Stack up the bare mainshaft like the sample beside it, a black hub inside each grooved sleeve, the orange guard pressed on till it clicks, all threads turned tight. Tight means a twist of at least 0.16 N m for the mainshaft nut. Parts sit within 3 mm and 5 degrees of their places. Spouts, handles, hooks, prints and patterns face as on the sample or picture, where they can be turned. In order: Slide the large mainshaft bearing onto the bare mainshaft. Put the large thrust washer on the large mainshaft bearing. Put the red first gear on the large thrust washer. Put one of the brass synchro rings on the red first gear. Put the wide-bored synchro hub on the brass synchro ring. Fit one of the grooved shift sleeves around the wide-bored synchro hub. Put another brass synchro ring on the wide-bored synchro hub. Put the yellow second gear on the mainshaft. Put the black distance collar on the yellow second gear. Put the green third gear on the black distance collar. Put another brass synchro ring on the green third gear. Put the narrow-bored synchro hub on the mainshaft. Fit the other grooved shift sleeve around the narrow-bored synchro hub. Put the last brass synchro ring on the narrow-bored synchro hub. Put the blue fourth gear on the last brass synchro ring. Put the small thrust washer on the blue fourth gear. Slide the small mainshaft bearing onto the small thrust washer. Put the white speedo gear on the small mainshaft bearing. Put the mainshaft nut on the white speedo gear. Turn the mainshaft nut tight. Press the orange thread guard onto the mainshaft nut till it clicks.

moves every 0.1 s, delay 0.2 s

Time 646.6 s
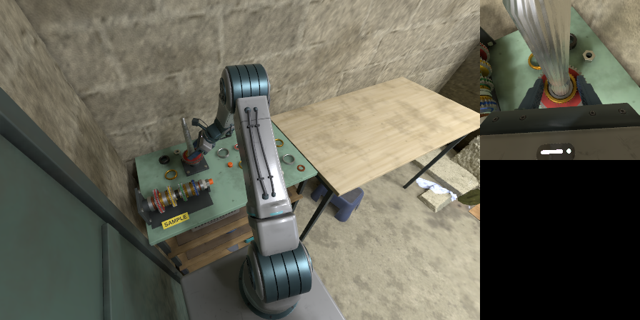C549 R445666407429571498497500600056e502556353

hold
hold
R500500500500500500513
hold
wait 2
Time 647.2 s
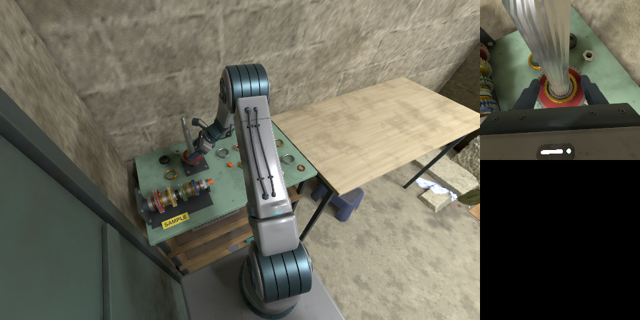C549 R445666407429571498497500600069e502556353

R505497500
R517490500500500499500
R527481497500500498500
R531473487500500496500
R524472474500499494500
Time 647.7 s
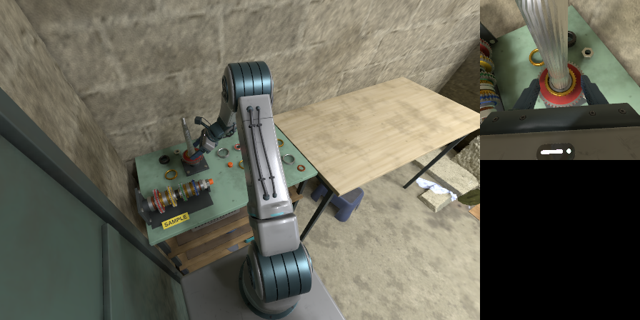C549 R451662406430572498497500600069e505552351

R506478461500499493500
R489487452500500493500
R480492448500500493500
R478493448500500493500
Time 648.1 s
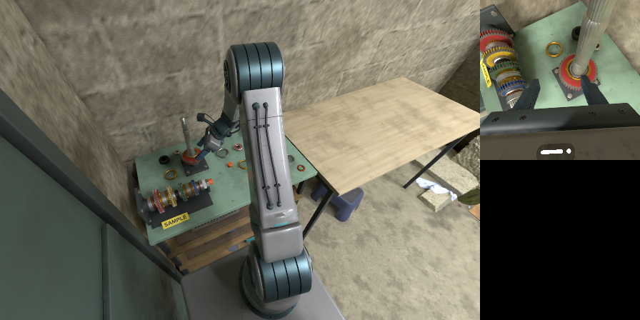C549 R455652391437578498497500600069e505538336

R478494450500500493500
R475495455500499492500
R468497468500499490500
R464500489500500489500
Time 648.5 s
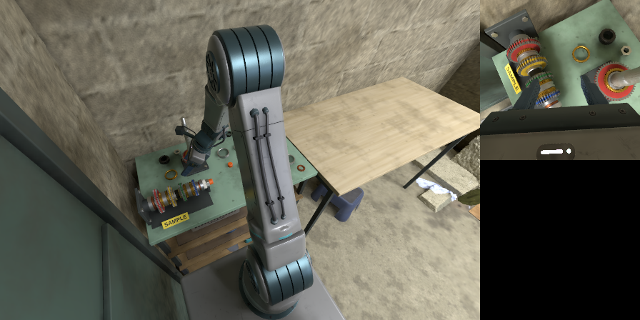C549 R445649370446584498497500600069e500530322

R465504517500500490500
R469508538500500492500
R472509548500500493500
R473509548501500493500
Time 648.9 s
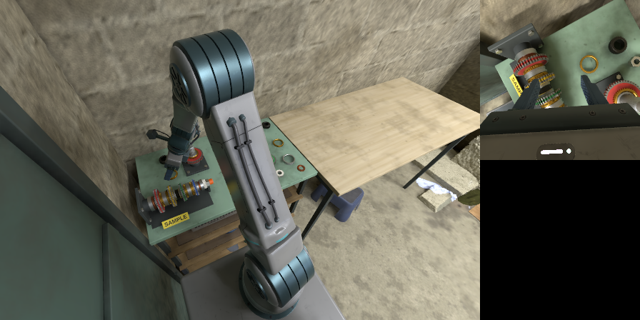C549 R430651375459591498496500600069e486534322

R474508547501500494500
R474509548500501494500
R474512548500501494500
R476519544501500494500
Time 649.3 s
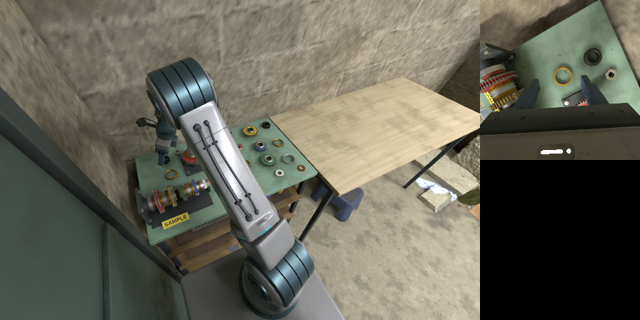C549 R419655396469595498497501600069e472549332

R480531536501500494500
R486539526501500495500
R492540514
R497531505501500499500
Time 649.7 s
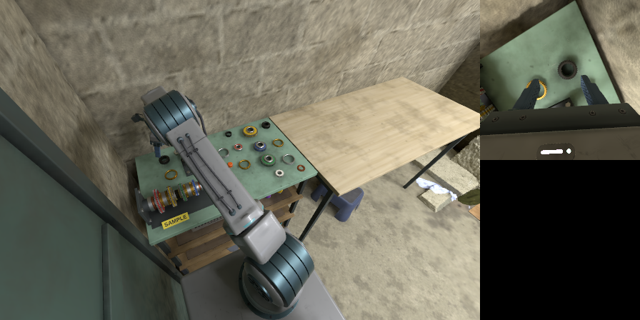C549 R410667411479598499496501600069e461571342

R500515500
hold
R500499500
hold
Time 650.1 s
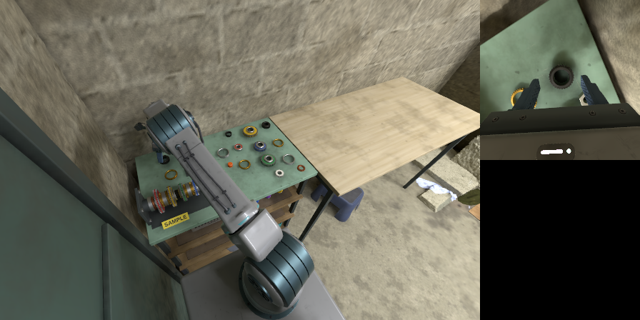C549 R410675412480598499496500600069e460577344

R499504501500501500493
R495512501
R492519501499500501500
R494522501
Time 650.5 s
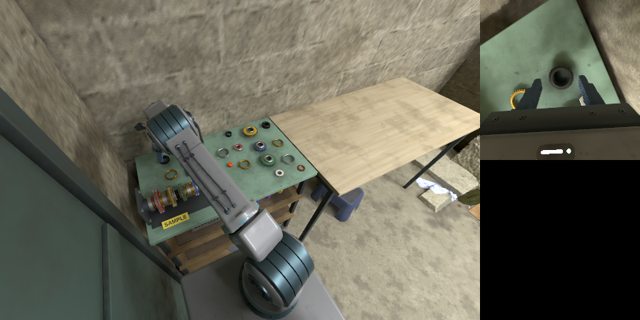C549 R409678413479598500497500600062e459579344

R497517502
R499509501
R500502500
hold
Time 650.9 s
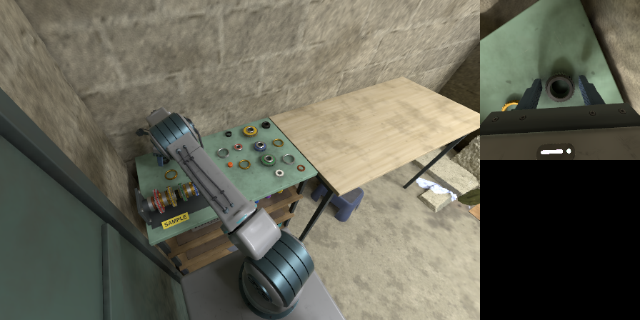C549 R407685413479598499497501600062e458585346

hold
R500500500500500500460
R500500500500500500460
R500500500500500500460
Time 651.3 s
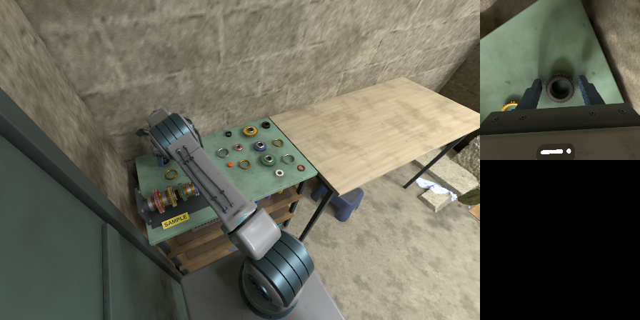C549 R407685413479598499497501600057e458585346

R500500500500500500490
R500496498500501500490
R498486492500505500490
R494479484501510500500
R490483472500514500500
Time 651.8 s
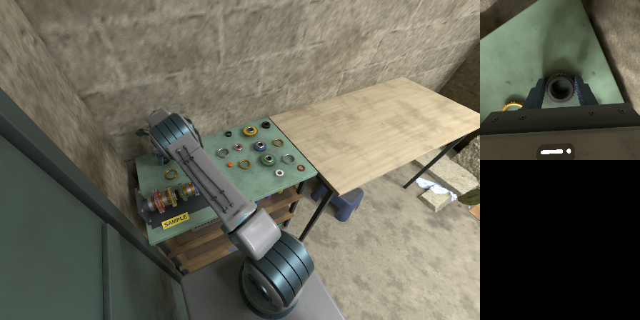C549 R407684412479598499498501600049e458582344

R489496466500516500500
R491509471500515499500
R493516480499511499500
R497516491499506500500
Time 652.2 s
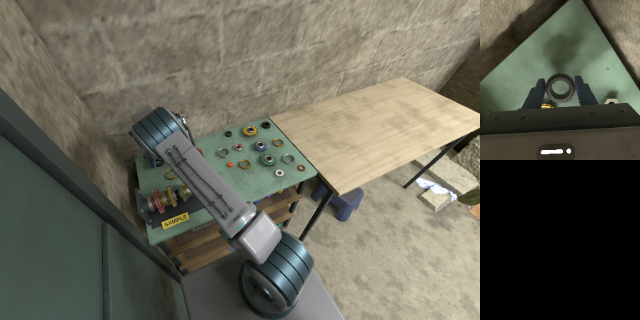C549 R403679401479598504519500598049e453573334

R500510498
hold
R500501500
hold
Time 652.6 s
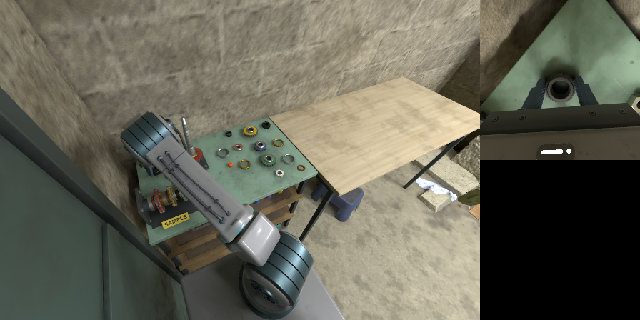C549 R401685397479598505527501596049e451575333

hold
R500502500500500500513
hold
hold
R500499501
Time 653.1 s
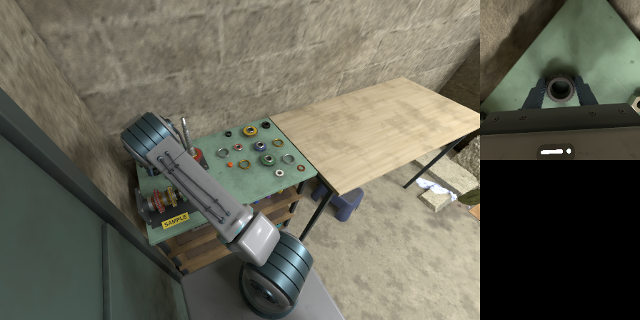C549 R401685397480598505527500596062e451575333

R500499500501500502500
R500498500502500506500
R501498500503500511500
R501498500504500515500
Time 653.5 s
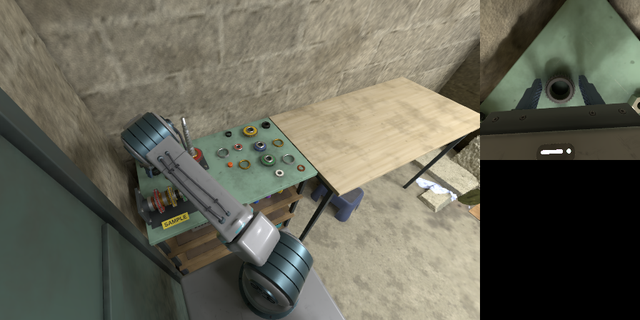C549 R401685397478597506527500596062e452573334

R501498500504500517500
R501498500504500517500
R501498500505500516500
R501498500504500515500
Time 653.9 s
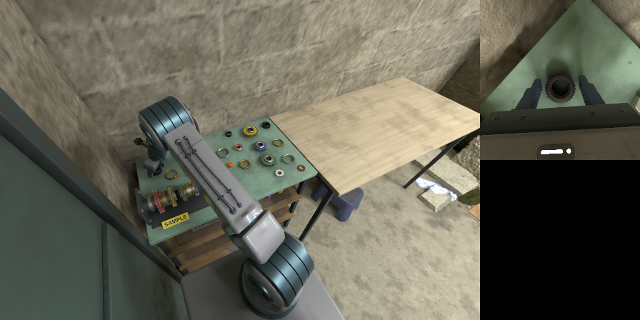C549 R402685397457589512527501596062e468567345

R502499499503500513500
R501498500503499512500
R500497501504499512500e570549539
R500495502503500509500
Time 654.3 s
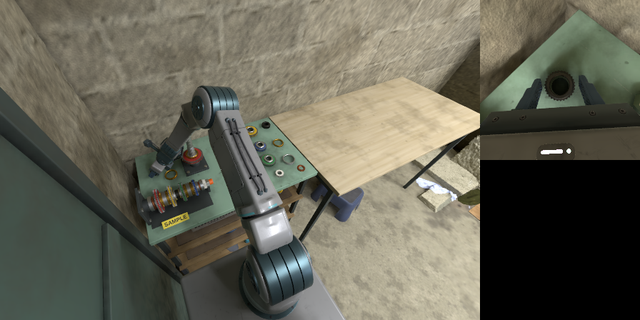C549 R402685396440578517528501596062e495576363

R500496502501500505500
hold
hold
R500500500500500500460
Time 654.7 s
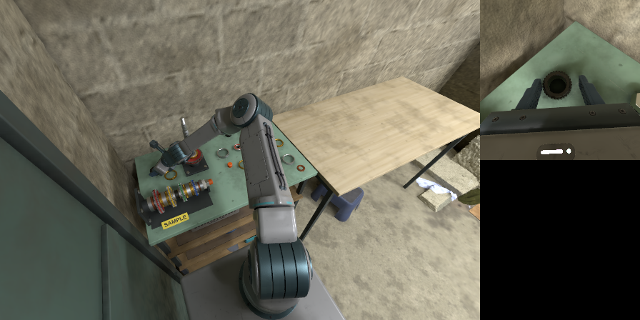C549 R402683397432571519527500596062e509586369

R500500499500500500460
R500500499500500500460
R500500500499500500490
R500500500500500500490
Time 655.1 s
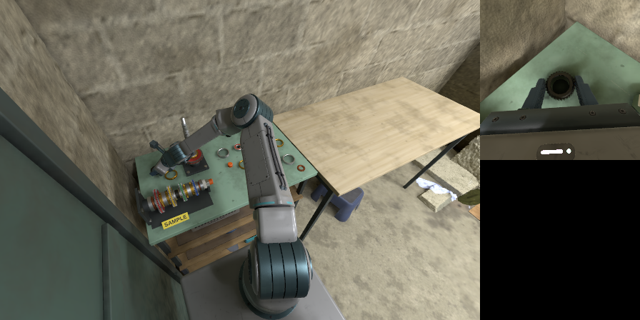C549 R402683397432570519527500596049e509586369

R500490500500499500490
R500475499500498500500
R500460498500497500500
R500450498500496500500
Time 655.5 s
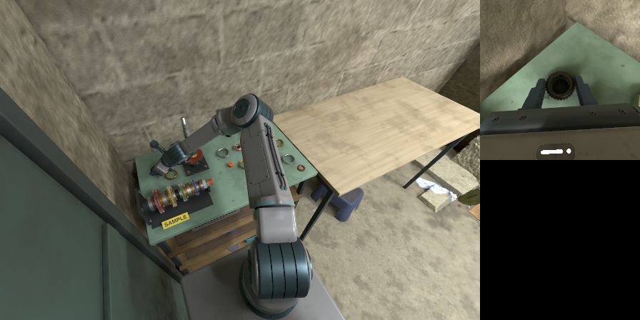C549 R402681397431570518526501596049e507580367

R500444500500495500500
R500442499500495500500
R502443500500495500500
R505445501500495500500
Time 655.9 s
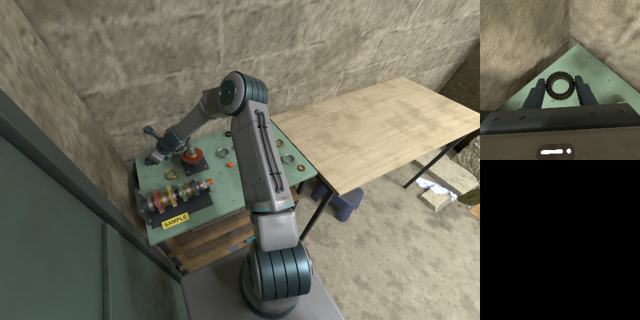C549 R402659397430570514520500598049e498555351

R511447503500496500500
R519450504500495500500
R528454507500495500500
R536460510500495500500
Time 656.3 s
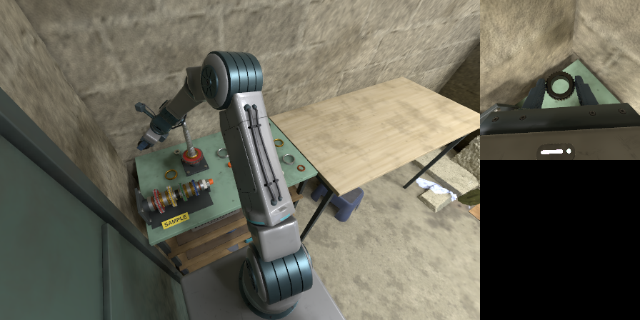C549 R406635398430570509513500599049e497541338

R540464510500495500500
R543466511500495500500
R545471512500495500500
R548478513500495500500
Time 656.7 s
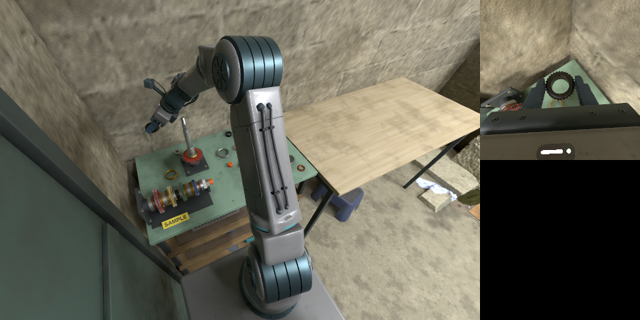C549 R421618401429571504506500600049e506535331

R546489512500495500500
R539499510500496500500
R525504507
R510502503500499500500
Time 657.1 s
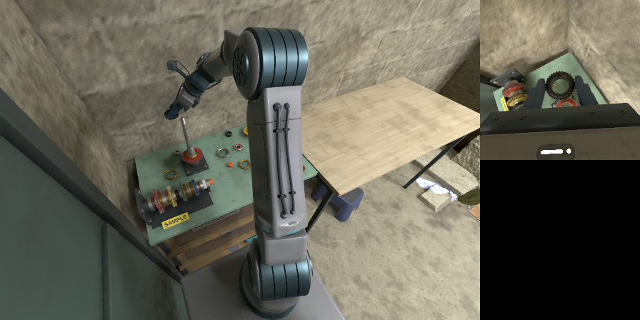C549 R441610406429571499499500600049e513533331

hold
hold
R499502500
R499513500
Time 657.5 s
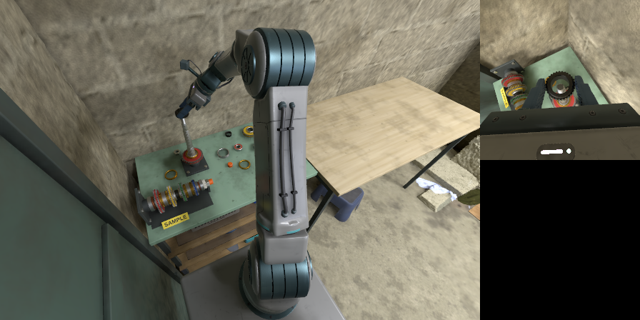C549 R446611407429571498497500600049e514534332

R498526500
R499539500
R500547500
R500550500
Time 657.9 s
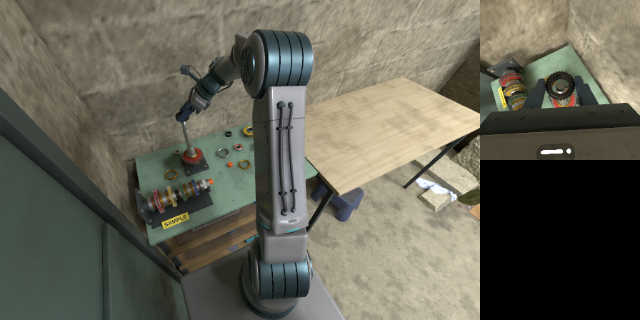C549 R445619407429571498497500600049e514537336

R500550500
R500548500e506521523
R501544500
R501535499
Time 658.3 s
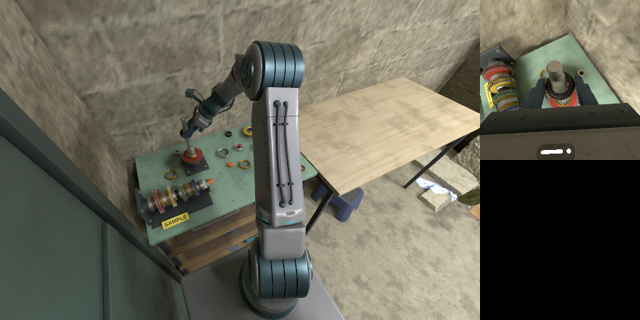C549 R445641407429571498497500600049e515545346

R500526499
R501520500
R501519501
R500517500
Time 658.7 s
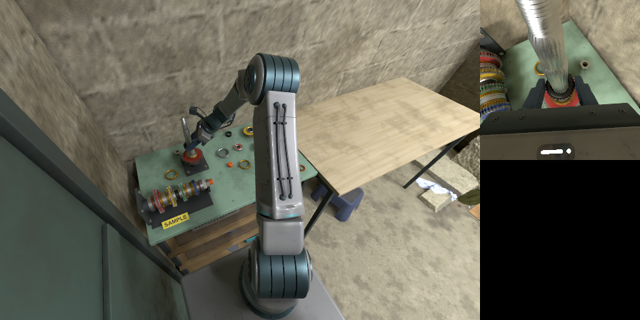C549 R445655407429570498497500600049e516552352

R500516500
R500518500
R500518500500500499500
R500513500
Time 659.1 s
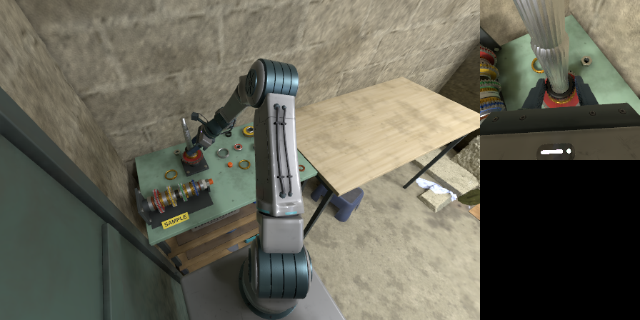C549 R445661407429570498497500600049e517556355

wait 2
R500508500
hold
R499509501
hold
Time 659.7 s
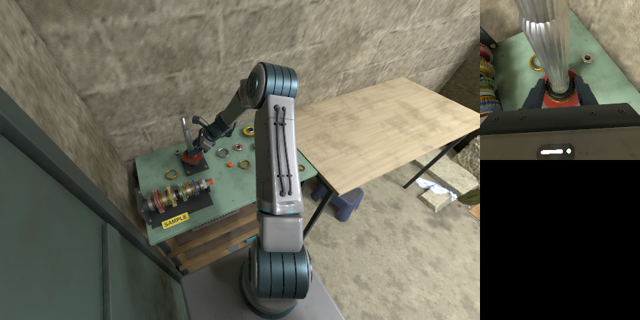C549 R445663407428569498497500600049e517557357

hold
hold
R499510501
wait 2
R499506500500500498523
R499502500
R498497500
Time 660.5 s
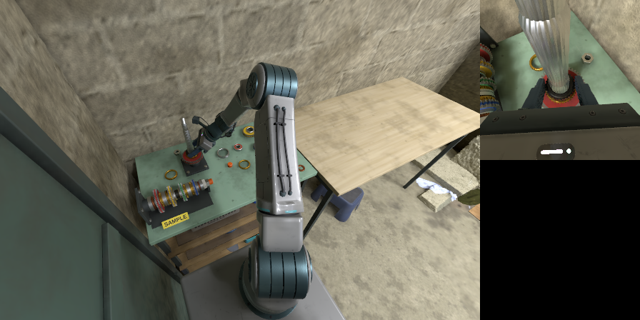C549 R445663407428570498497500600052e517558357

R503495500
R513497501
R524498503
R535500507
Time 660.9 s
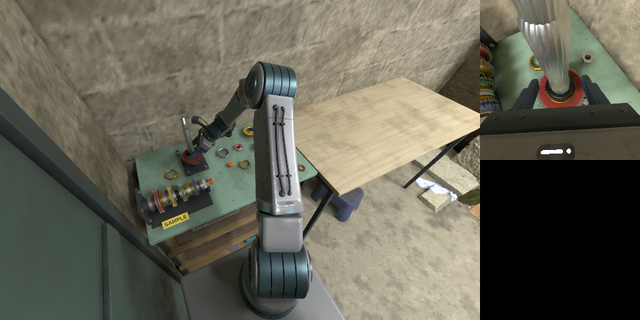C549 R446663407429571498497500600072e518556355

R542505513
R542511518
R539515522
R536518524
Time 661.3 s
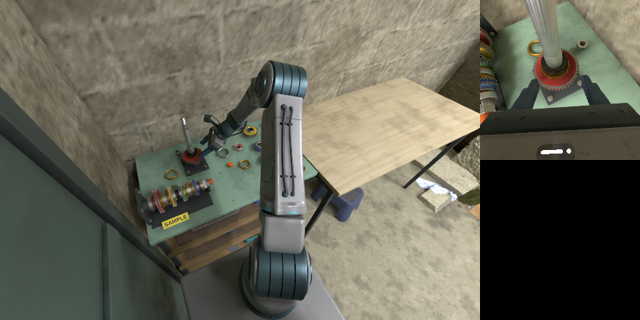C549 R462664411429571498497500600072e525558356

R534519526
R528517522
R521513516
R512507508
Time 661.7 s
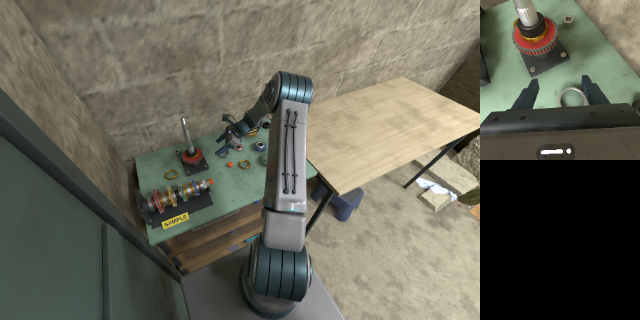C549 R477672421429571498497500600072e531568362

R504502503
hold
hold
hold
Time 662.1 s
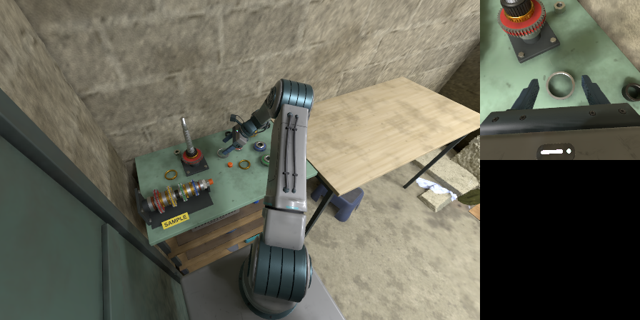C549 R481675424429571498497500600072e532570363

hold
R495510499
R492519499
R493523500
R496520500
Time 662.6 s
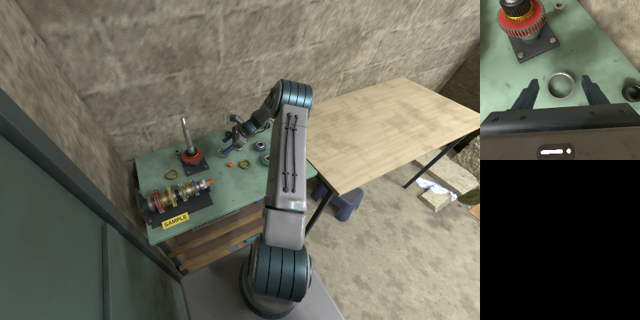C549 R480677424429571498497500600072e531573365

R498513499
hold
hold
hold
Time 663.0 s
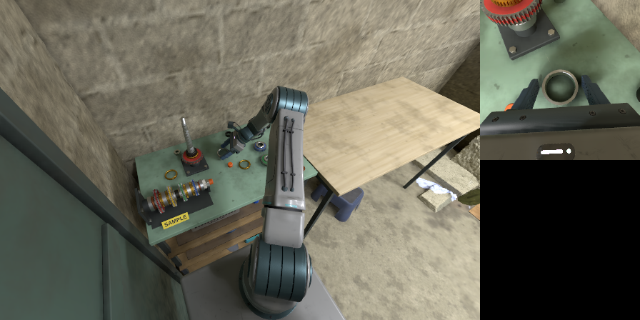C549 R478684423429571498497500600072e531577366

R501500500500500500460
R500500500500500500460
R500500500500500500460
R500500500500500500490
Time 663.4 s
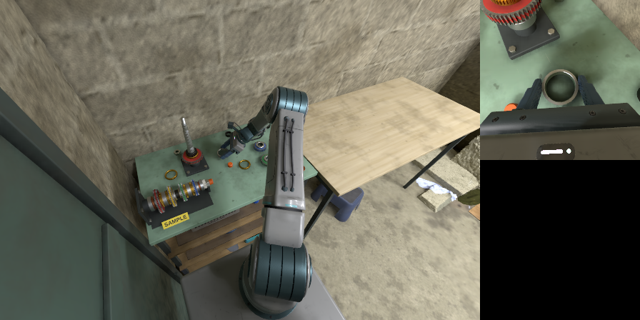C549 R478684424429571498497500600059e531577366

R499492500500500500490
R498479499500500500490
R495465497
R491455495
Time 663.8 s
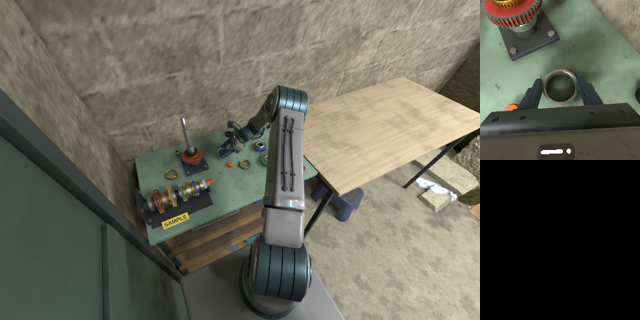C549 R478680423429571498497500600059e530574365

R488450493
R486449492
R485450492
R485450493
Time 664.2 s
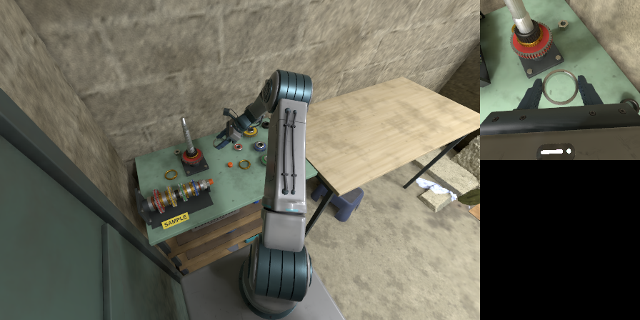C549 R473660421429571498497500600059e527559357

R486450493
R486450492
R486450492
R486450493
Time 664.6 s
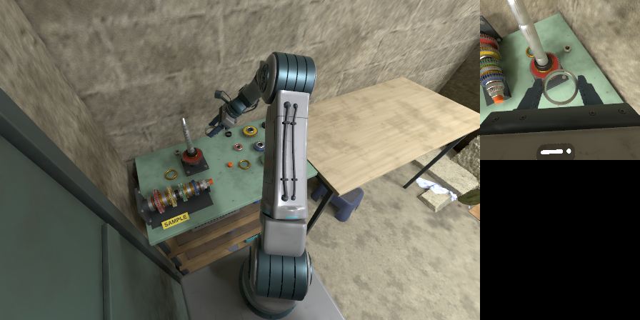C549 R467638418429571498497500600059e523547347

R485451493
R484451492
R478459488
R468472484
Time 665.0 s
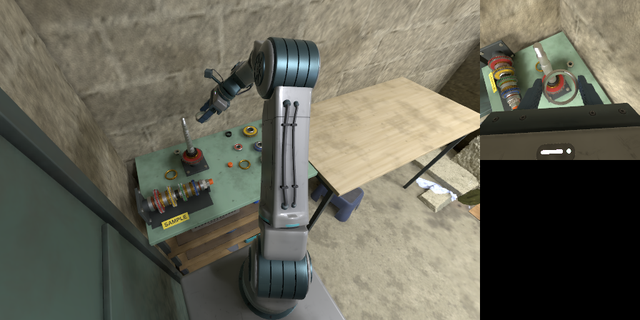C549 R460616415429571498497500600059e519538337

R464489483
R469504485
R480509490
hold
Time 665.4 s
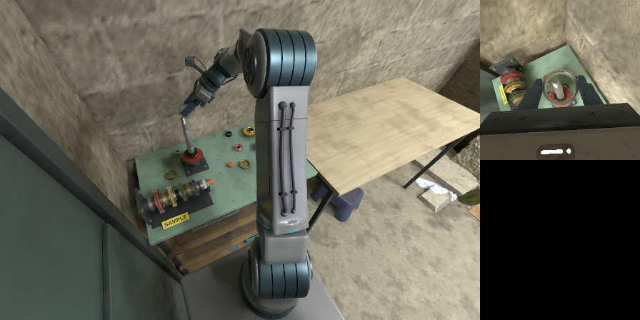C549 R447610409429571498497500600059e514534332

R499501499
hold
hold
R500511500
R501524500
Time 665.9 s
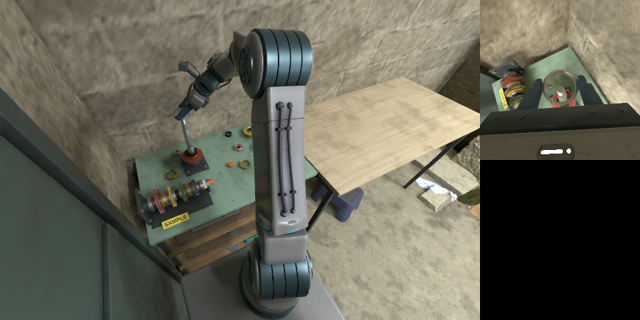C549 R445612407429571498497500600059e513534332

R501537500499500500500e504511515
R501544500e504514519
R501547499e503516520
R500547500
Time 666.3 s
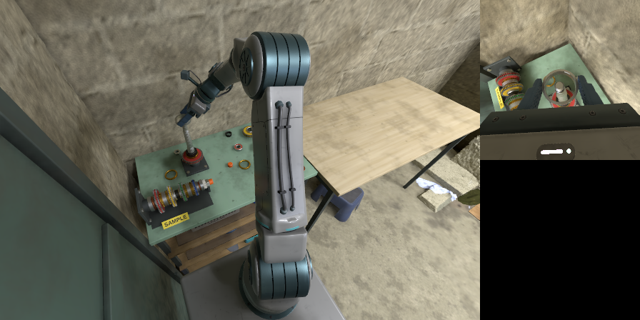C549 R445624407429571498497501600059e514539338

R500547500
R500547500
R500545499
R501540499
